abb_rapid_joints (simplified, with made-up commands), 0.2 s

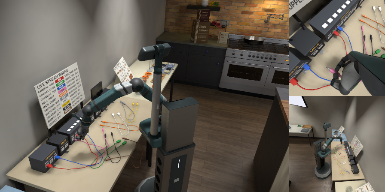R joints -84 40 79 47 132, 111 662 1004, -38 62 -68, 55 -44 -71, 1, tips 17 34 107, 20 55 109, 6 45 63. Torso joints 647. Base. Camera -1192 831 2043, 78 -40 -48, -44 -90 3
MoveAbsJ [-84.3,40.4,78.9,47.2,132.5], v10, fine, tool0;
g_MoveTo 0.6;
Set_thumb [16.8,34.5,106.8];
Set_index [19.6,54.8,109.3];
Set_middle [6.3,45.4,62.6];
Set_torso [647.2];
Set_base [0.0,0.0,0.0];

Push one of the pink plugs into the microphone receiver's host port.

MoveAbsJ [-82.8,49.3,71.4,45.3,132.2], v400, fine, tool0;
g_MoveTo 0.2;
Set_thumb [18.7,49.8,98.2];
Set_index [21.5,39.3,98.8];
Set_middle [6.3,45.5,62.6];
